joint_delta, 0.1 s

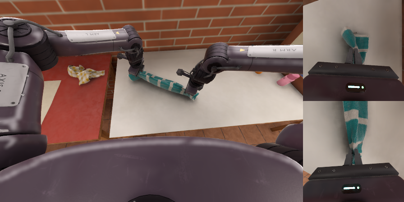R joints 114 54 -124 122 -66 -13 -90, 462 -232 92, 30 -5 -95, 86 -42 29, 7. L joints 100 15 -112 79 -66 -6 39, 611 68 89, 34 4 -94, 86 -43 29, 4. Torso joints 673. Base. Camera 122 -4 586, 48 -2 -88, -4 -100 0

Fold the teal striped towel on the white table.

R482495494539503454539499 L492542496572514458525497
